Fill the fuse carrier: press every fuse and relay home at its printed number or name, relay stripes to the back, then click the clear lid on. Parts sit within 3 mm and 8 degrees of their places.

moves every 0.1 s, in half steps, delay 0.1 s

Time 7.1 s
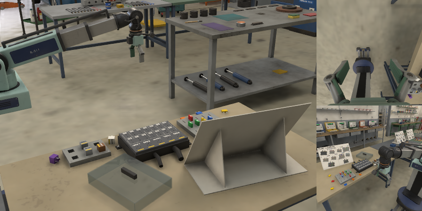C525 R466648714500600500549500413096e443597707

hold
B505500500
B518500500
B534499500
B546499500
B552499500
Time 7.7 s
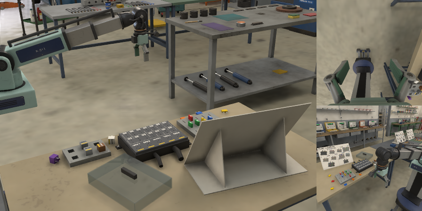C525 R475648719500600500550500413096e449597711

B550499500
B541499499
B526499499
hold
hold
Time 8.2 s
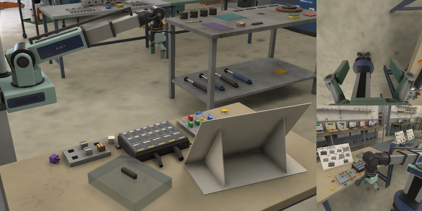C525 R494648729500600500549500413096e470597722

hold
hold
hold
hold
R499502470500506500500
R499506436502514501500
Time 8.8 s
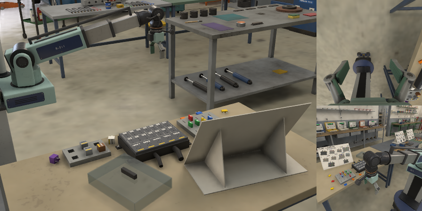C525 R493648728500600500549500413096e469597721

R495510397502524501500
R494512374503530503500
R493512363503538503500
R494512359503542503500
R495512360503546503500
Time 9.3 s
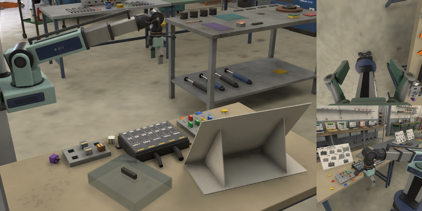C525 R492650706499600502531502405096e468599698

R496512366502548504500
R495512370503548505500
R495512376503548505500
R495512378503548505500
R496512381502548504500
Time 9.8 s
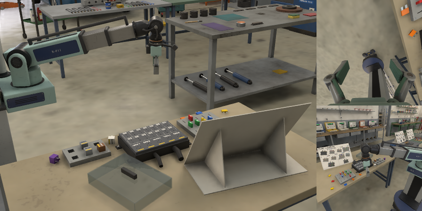C525 R491653678497600506497506400096e468601673

R494510383500548506500
R494510383500548506500
R496510384502548507500
R496510384502550507500
R496510381502550507500
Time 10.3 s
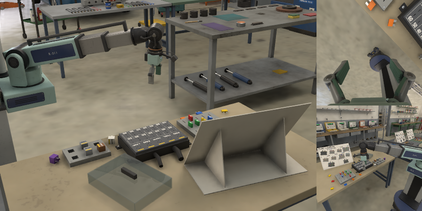C525 R490655656496600509466507406096e469603655

R494510380501548508500
R495512376501548508500
R495512373501548508500
R494512367501548508500
R494512361501546508500
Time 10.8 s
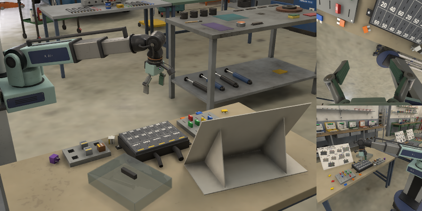C525 R489657631494599512435505424096e470605632

R495512357501542508500
R494514359499538507500
R495512373499530507500
R495510397499524504500
R497506432
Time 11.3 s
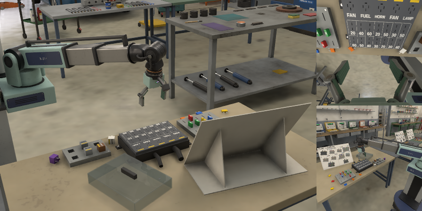C525 R488660599492598516414501448096e471608601

hold
hold
hold
hold
R512498513
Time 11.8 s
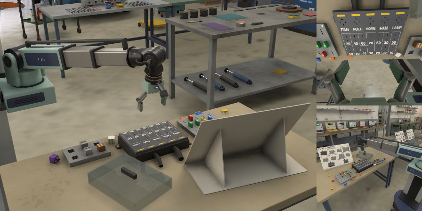C525 R488660593492598516412501452096e471608597

R526500528497500500500
R551510551496500499500
R570524569494500498460
R584534584493500496460
R589538590493500496460
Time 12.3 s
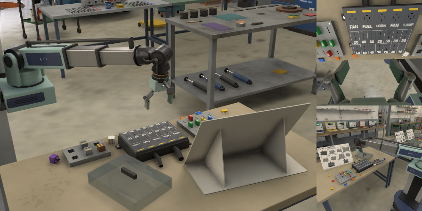C525 R496662602493599513412500452096e477609604

R592540593491500495460
R592540593490500494460
R592540593490500494467
R590542592490500494500
R588550588492502494500
